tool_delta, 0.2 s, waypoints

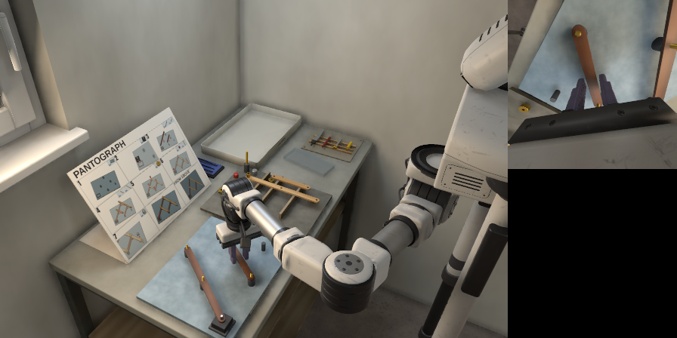R -34 883 814, 0 100 -1, -90 0 -44, 26. Camera 928, 0 59 81, 100 -1 0

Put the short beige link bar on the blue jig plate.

R492490476500500497500
